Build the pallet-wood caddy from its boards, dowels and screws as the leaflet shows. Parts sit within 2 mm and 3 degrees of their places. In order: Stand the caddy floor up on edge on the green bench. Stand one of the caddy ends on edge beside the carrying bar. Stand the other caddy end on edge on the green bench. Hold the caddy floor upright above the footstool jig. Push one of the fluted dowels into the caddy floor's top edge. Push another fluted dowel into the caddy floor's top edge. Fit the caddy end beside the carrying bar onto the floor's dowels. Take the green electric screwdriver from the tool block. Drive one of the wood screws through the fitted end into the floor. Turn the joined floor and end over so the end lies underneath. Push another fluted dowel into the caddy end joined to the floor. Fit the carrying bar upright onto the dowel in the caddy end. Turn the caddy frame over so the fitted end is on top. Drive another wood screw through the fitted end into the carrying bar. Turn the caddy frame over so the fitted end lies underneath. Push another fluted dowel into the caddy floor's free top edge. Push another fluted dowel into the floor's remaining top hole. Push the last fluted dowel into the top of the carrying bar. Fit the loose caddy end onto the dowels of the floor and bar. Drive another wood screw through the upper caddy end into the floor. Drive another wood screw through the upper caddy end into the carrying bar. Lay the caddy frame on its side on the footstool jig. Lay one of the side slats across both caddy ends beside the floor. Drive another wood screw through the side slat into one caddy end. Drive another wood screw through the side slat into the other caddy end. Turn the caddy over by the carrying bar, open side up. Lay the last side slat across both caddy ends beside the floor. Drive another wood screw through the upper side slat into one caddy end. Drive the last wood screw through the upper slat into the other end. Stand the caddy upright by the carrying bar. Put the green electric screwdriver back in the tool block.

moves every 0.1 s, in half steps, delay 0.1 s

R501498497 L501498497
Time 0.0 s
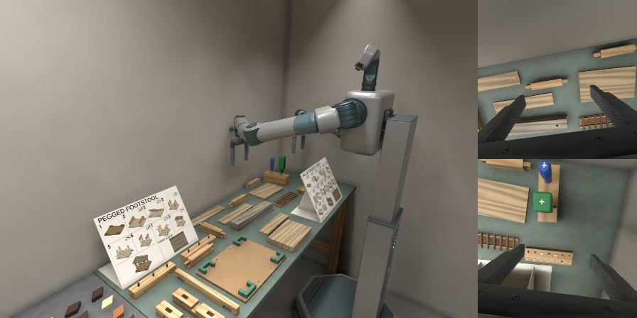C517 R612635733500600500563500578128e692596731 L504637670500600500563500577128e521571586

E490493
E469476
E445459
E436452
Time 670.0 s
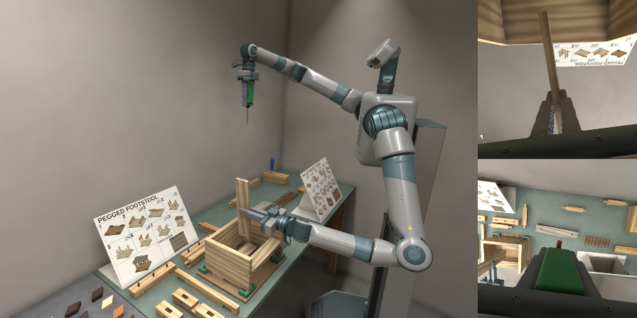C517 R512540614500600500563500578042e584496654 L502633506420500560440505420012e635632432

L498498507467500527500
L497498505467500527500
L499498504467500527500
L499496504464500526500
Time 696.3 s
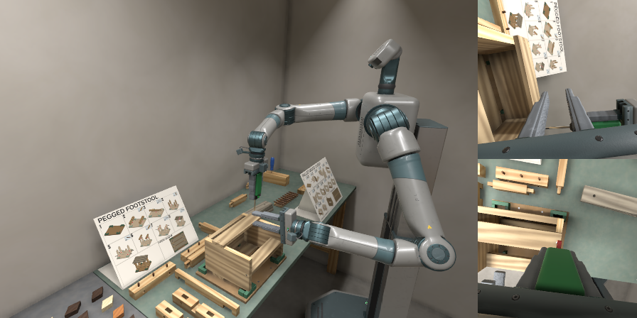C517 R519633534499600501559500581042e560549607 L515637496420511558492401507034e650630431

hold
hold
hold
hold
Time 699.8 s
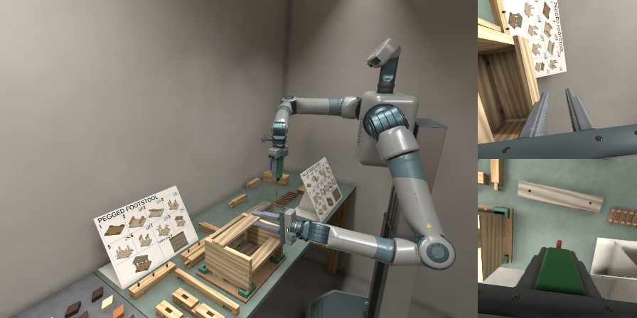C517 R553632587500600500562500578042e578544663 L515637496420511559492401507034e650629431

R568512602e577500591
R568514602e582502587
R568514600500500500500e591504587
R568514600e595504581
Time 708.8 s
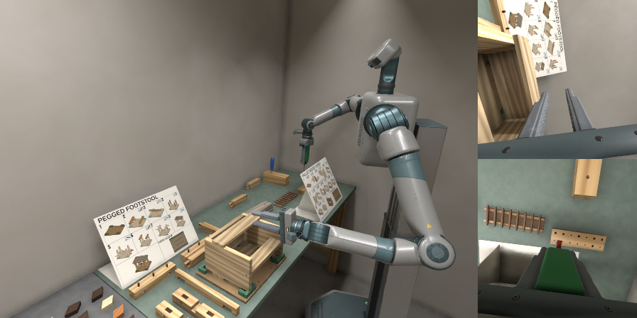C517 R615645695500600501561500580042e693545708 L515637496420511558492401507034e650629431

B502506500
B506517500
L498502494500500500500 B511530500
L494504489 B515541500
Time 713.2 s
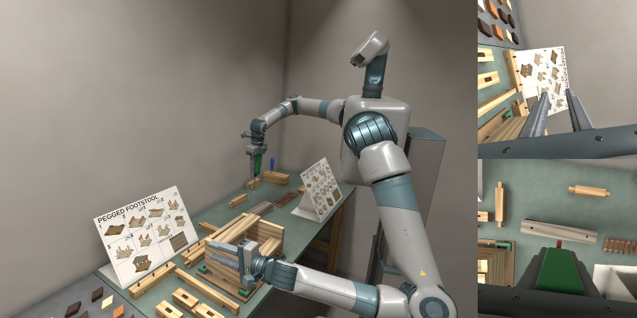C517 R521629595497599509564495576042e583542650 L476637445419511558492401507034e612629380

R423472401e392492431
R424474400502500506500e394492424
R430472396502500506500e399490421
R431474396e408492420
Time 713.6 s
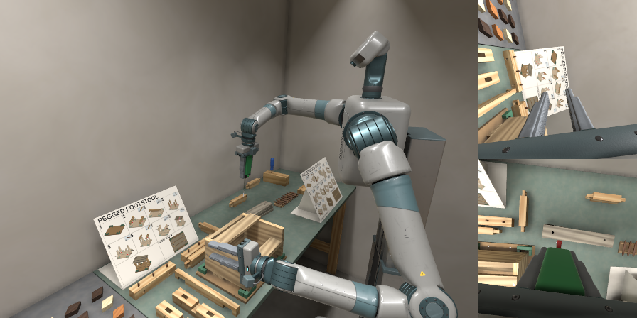C517 R507625578494599511565496576042e564540638 L476637444419511558492401507034e612629380

R438474396e412492414
R442476395499500503500e418494413
R445476393e427494414
R449476392497498503500e429498409
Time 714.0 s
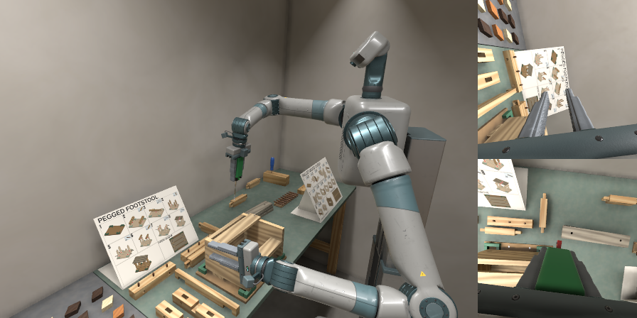C517 R496621559493599512565496576042e548539624 L476637444419511558492401507034e612629380

R455478390e436498409
R458478387496498501500e438498404
R461478384496498501500e444494402
R465478381496498499500e447500397
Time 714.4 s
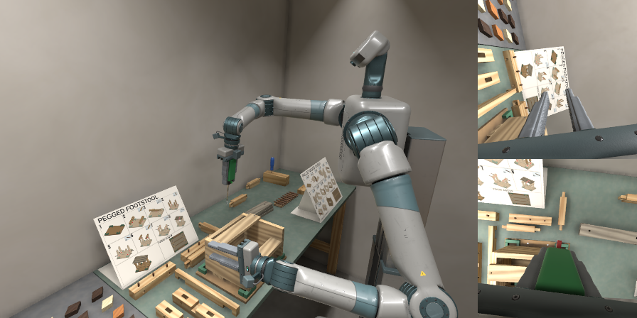C517 R486617537492599510565497576042e534538603 L476637444419511558492401507034e612629380

R470478377493498498500e453498397
R475478376493496498500
R482480376493496498500
R486480375493496498500
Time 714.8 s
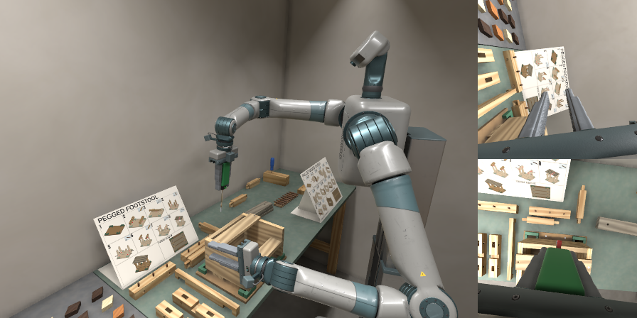C517 R481614516494600507563499578042e526537585 L476638444419511558492401507034e612629380

R491480373492496496500
R496480373492496494500e478500390
R502486380494496494500
R505492389494496495500
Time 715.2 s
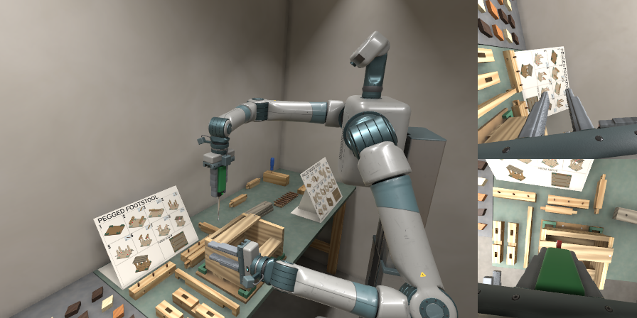C517 R480612496497600503562499579042e523538571 L476638444419511558492401507034e612629380

R506510418495498497500
R507528450
R506534479
R503528495
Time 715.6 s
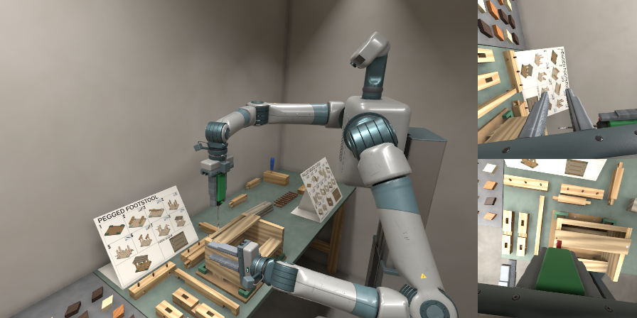C517 R480616482499600501561500580042e521542556 L476638444419511558492401507034e612630380

R502514499
hold
R504498499
R504496501
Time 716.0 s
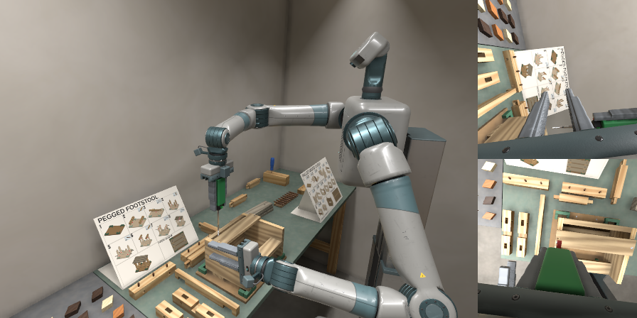C517 R480618482499600501561500580042e521543556 L476638444419511558492401507034e612630380

R505496503499500498500
hold
hold
R503500503
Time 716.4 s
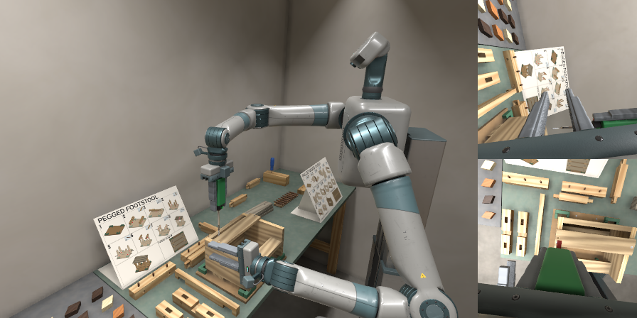C517 R480618482500600500561500580042e521543556 L476638444419511558492401507034e612630380

R503504503
R505514503
R506522505
R506526505
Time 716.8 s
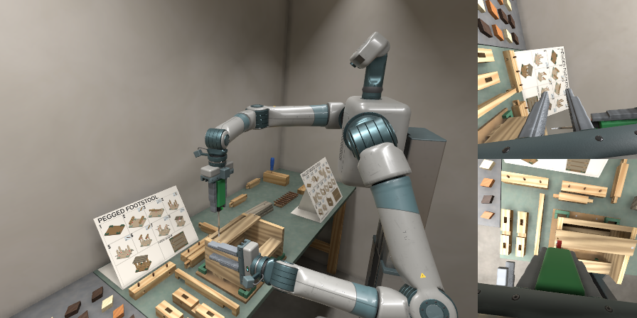C517 R480621482500600501561500580042e521545556 L476638444419511558492401507034e612630380

R506524506
R506518505
R503514503
R503512501
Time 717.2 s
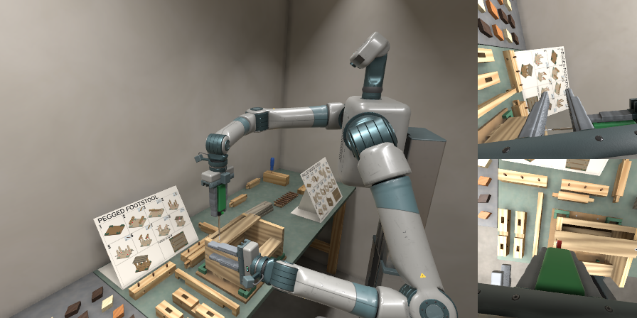C517 R481625482500600500561500580042e521547557 L476638444419511558492401507034e612630380

R503512501e499502492
R504512501
R504512501
R505510503
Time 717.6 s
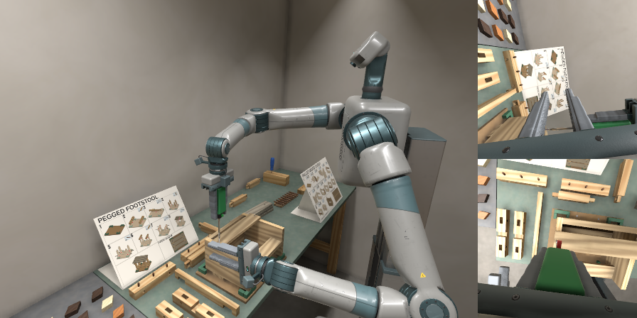C517 R481628482500600500561500580042e521548556 L476638444419511558492401507034e612629380

R503506503
hold
hold
R503502501
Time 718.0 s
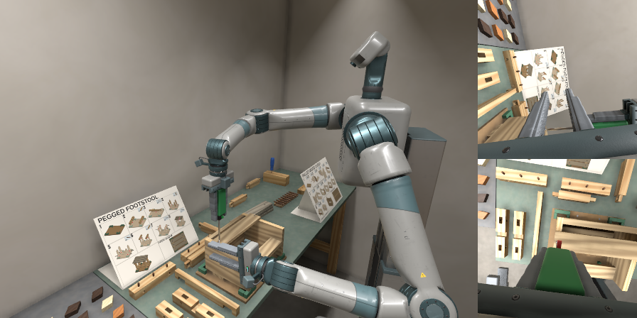C517 R481629482500600500561500580042e521549556 L476638444419511558492401507034e612629380

R503508501
R503512501
R503516503
R503518503
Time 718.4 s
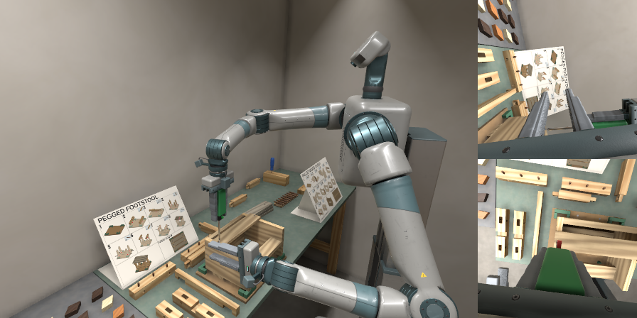C517 R481629482500600500560500580042e521550556 L476637444419511558492401507034e612629380

hold
R501518504
R501520504
hold
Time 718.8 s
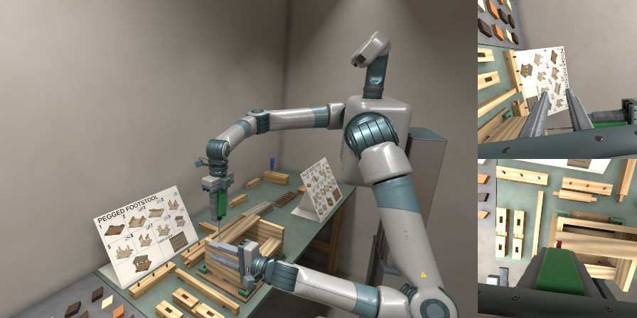C517 R481629482500600500560500580042e522550556 L476637444419511558492401507034e611630380

R504520505
hold
hold
hold
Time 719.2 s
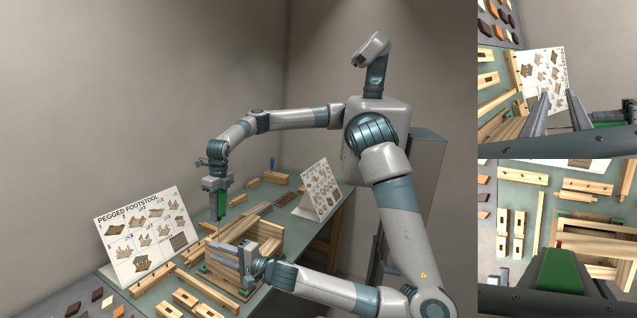C517 R480630482499600499560501580042e522550556 L476637444419511558492401507034e611630380

R504522505
hold
hold
R506520505
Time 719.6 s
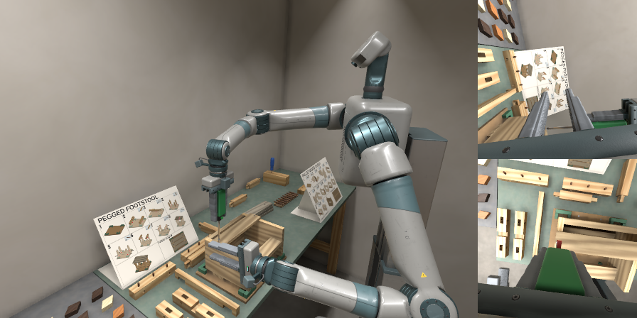C517 R480630482499600500560501580042e522550556 L476637444419511558492401507034e611630380

hold
hold
hold
hold
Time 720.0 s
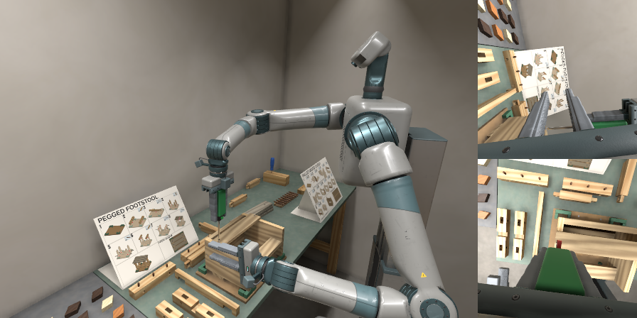C517 R480630482499600500560501580042e522550556 L476637444419511558492401507034e611630380

R504522505
hold
hold
R504520507
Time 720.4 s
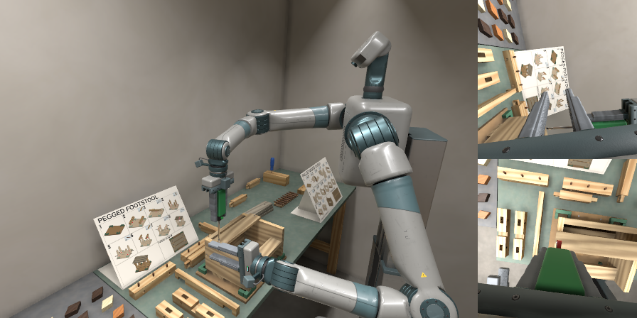C517 R480630482499600500560501580042e522550556 L476637444419511558492401507034e611630380

hold
hold
R506522505
hold
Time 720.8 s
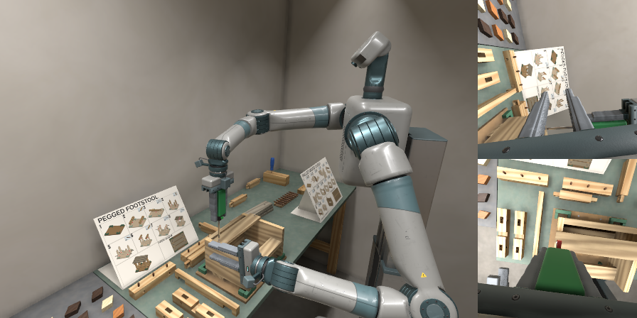C517 R480630482499600499560501580042e522550556 L476637444419511558492401507034e611630380

hold
hold
hold
R504520505
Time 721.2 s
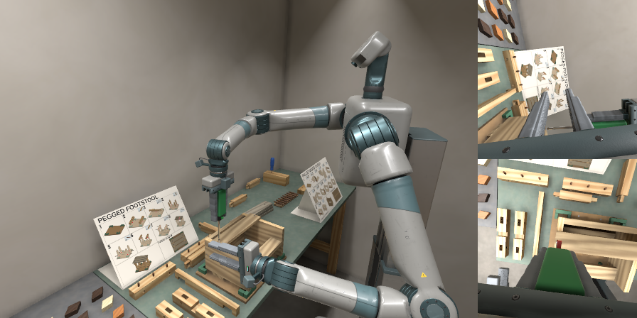C517 R481630482499600500560501580042e522550556 L476637444419511558492401507034e611630380

hold
R504522505
hold
hold
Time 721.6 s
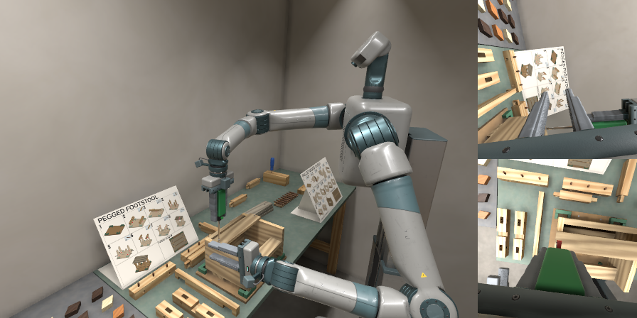C517 R480630482499600500560501580042e522550556 L476637444419511558492401507034e611630380

hold
hold
hold
hold
